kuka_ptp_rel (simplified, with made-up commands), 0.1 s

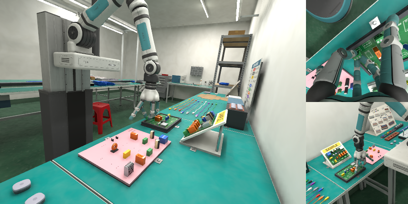R joints -11 45 117 0 19 11, 496 82 39, 0 0 -100, 100 0 0, 11, tips 0 -13 146, 99 -33 141, 8 11 146, -8 11 147, -104 -34 137. Torso joints 781. Base. Camera 850 -522 275, -47 86 -22, 86 50 9

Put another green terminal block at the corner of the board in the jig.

PTP_REL {A1 -0.11, A2 0.04, A3 -0.01, A4 0.01, A5 -0.03, A6 0.10}
GRIP(0.0)
SET_middle({middle_x 1.4, middle_y 0.2, middle_z 0.3})
SET_ring({ring_x 0.0, ring_y -1.4, ring_z 0.5})
